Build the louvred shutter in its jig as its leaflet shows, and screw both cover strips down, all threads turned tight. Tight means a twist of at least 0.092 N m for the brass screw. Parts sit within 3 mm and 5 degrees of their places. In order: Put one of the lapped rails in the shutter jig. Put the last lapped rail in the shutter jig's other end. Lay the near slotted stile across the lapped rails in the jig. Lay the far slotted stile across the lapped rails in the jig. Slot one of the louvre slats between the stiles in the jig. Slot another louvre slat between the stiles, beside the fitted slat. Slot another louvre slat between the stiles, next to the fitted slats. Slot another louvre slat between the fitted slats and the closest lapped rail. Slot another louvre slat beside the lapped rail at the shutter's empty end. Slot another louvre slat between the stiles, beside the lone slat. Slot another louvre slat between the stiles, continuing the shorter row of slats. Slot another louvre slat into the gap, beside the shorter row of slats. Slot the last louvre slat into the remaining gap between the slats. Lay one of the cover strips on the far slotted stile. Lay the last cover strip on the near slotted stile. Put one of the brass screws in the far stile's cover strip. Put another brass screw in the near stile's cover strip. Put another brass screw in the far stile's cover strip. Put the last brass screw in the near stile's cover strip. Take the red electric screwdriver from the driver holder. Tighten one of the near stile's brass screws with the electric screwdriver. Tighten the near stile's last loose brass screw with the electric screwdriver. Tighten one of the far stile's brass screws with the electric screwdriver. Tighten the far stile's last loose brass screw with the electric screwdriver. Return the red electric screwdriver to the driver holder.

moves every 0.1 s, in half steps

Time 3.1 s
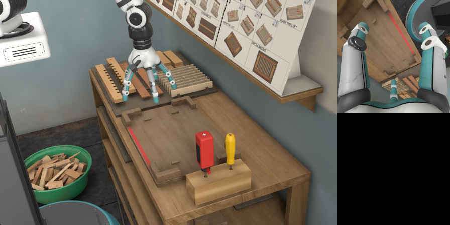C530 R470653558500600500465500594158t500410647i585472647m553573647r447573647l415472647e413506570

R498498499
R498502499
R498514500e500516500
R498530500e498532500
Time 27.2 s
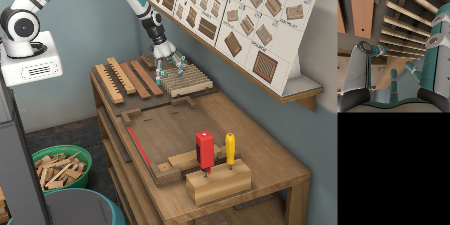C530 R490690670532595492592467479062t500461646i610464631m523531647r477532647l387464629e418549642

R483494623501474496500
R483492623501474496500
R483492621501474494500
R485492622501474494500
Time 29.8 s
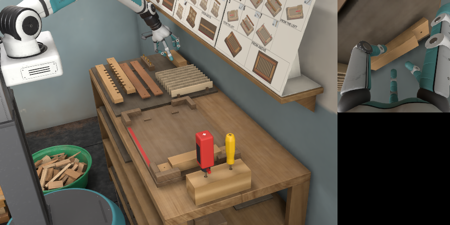C530 R487698755540590515584457533062t500461646i610464631m523532647r477532647l387464629e410587675

R510500479
R519514483
R525532492
R522542499
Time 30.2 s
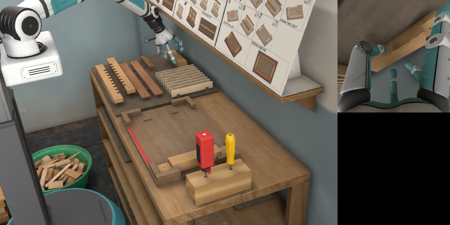C530 R491702753540590515584457533062t500461646i610464631m523532647r477532647l387464629e412591674

R517536502
R508522500
R501510498
hold
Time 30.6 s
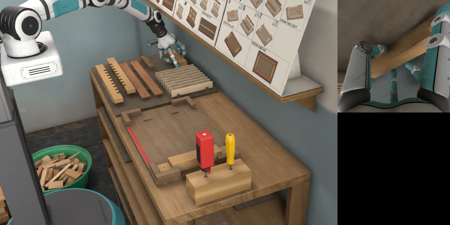C530 R493707753540590515584457533062t500461646i610464631m523532647r477532647l387464629e413599674

hold
R500498498
hold
hold
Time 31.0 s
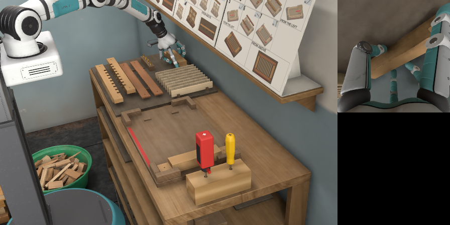C530 R493707753540590515584457533062t500461646i610464631m523532647r477532647l387464629e413599674

R497496497
R495496497
R493496496
R488498493
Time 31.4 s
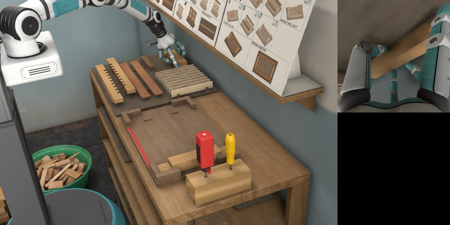C530 R492707753540590515584457533063t500461646i610464631m523532647r477532647l387464629e413598674

R481498490
R475498489
R473496488
R470496486
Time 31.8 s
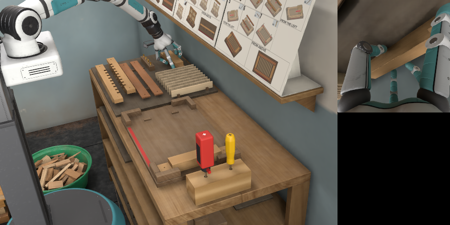C530 R488707751540590516584457533063t500461646i610464631m523532647r477532647l387464629e412593674

R470496486
R470498486
R479498488
R490496492r500499500
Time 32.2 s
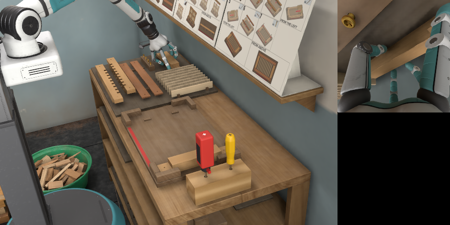C530 R483707749540590516584457533063t500461646i610464631m523532647r477532647l387464629e410587675

R499490496497500505500m500499500
R502482500495500514500
R504482501494500518500
R504488499494500518500
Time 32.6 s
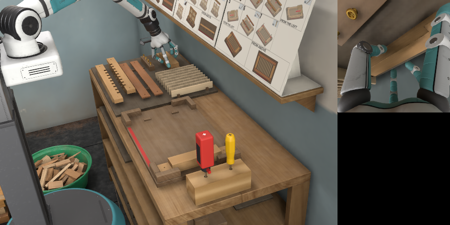C530 R483705749532594512588466534062t500461646i610464631m523532647r477532647l387464629e411588674

R502494500496500511500
hold
R497496497
hold
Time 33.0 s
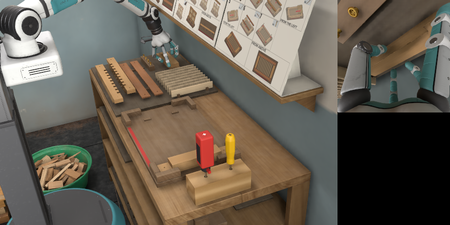C530 R483705749528595511589470534062t500461646i610464631m523532647r477532647l387464629e412590674

hold
R501508498
R502516500
R502518500
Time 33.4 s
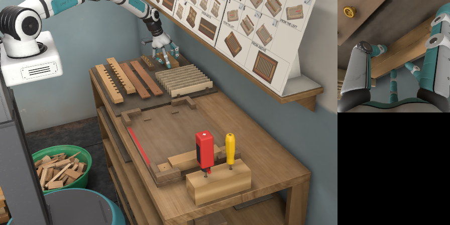C530 R484707749528595511589470534062t500461646i610464631m523532647r477532647l387464629e413592674

R500512500500498500500
R499506496
hold
hold
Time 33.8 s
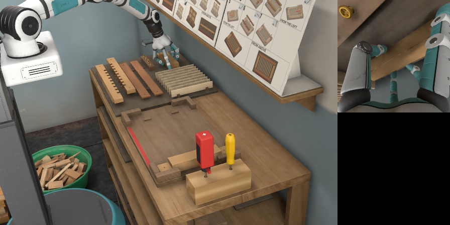C530 R484709749528595511589470535062t500461646i610464631m523532647r477532647l387464629e413594674

hold
Rt500502501i502499498m498497500r502497500
Rt500506501m497496500r505494500
Rt500509500m497496500r503496500
Rt500506500m497496500r503496500
Rt500501500m497496500
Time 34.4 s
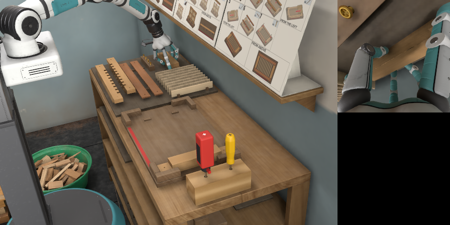C530 R484709749528595511589470535052t500467647i611464631m520528647r480528647l387464629e413594674

Rt500507497m497495498r504495498l501500501
Rt500519491i499500501m491487493r510487493l504501504
Rt500528485i496501504m487481488r514480488l506502505
R495490497i493502506l506502505
R490480494t500528485i493503506m490481490r509480490l506502505
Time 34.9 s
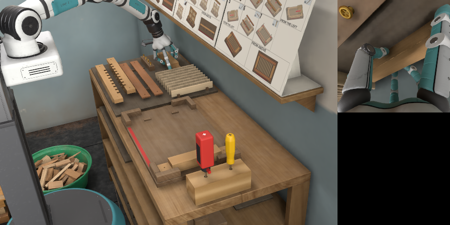C530 R483709749528595511589470535044t500469646i608465634m515525644r486525645l392465634e413594674

R479460490t500529483i494502505m491481491r508480490l506502505
R467440483t500530483i495502504m492480491r508479490l506502505
R465432463500492500500m493480491r507479490l506502504
R469440429499480502500r507478490l506502504
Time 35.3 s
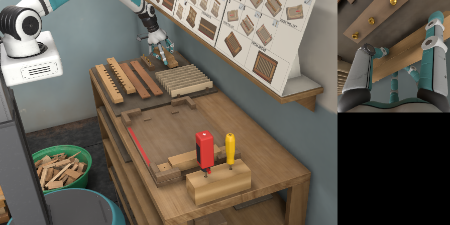C530 R478698746528595512588469537043t500469646i602467639m515525644r486525644l398467639e410578672

R480458398499468502500i498501501m494479491r506478490l506502504
R490476379499460502500l507502504
R495490374497458503500
R499492381497460503500t500529484i497502502m495479491r504477490l504502502
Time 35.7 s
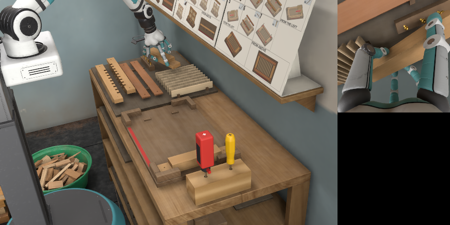C530 R475693722523596518575471559043t500469646i599467640m515525645r486525645l404468642e412559660

R499492389497462503500i495502503l504503502
R497492392497462503500
R497492390497462503500m496479492r503477491l505503503
R499492389497460503500i496503503m497479492l505503503
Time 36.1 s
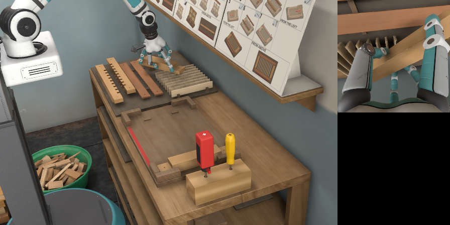C530 R475692699516596521556473578044t500469646i597467641m516525645r485525645l406468642e415550648

R498492387499460502500
R498492384498458500500t500527485m498479492r501478491
R498492377496456501500t500527486i498502501m498480492
R497492371496454501500t500526486i499502501m499480492r500478491
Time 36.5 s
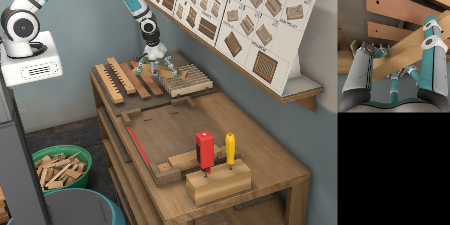C530 R474691675508597523530475592044t500469646i596467642m516525645r485525645l407468643e418545634

R496492369496454501500m500480493
R496494369496454501500i497502502r499478492
R499492371496454501500t500527486i498502501
R499494371496454499500
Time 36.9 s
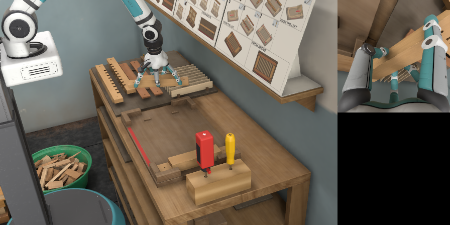C530 R474690648500597523498477597044t500469646i595467642m516525645r485525645l408468643e421542620

R499494371494454499500t500526486m501480493r498478492
R498506384494460499500i497503502m502481493r497478492
R497530408496468499500
R496546439498478500500
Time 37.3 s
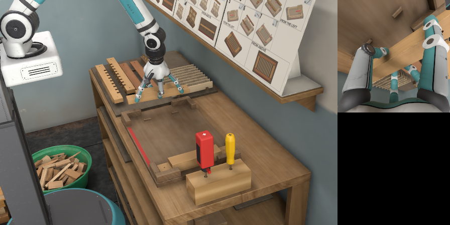C530 R473692624494598520471479593044t500469646i595467642m516525645r484525645l408467643e424544608

R500542471498488500500
R500524492t500527486i497503502m503480493r496478492
hold
R498498500
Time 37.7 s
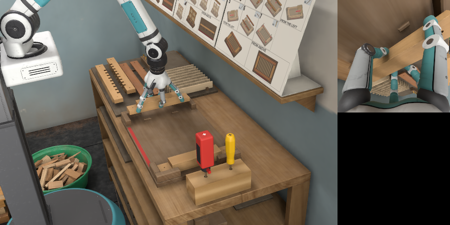C530 R473698620493598519466480592044t500469646i594467643m516525645r484525645l408467643e428548606

Rt500526486m504480493r495478492
hold
R500498498
Rm505481494r494478492
R500498500
hold
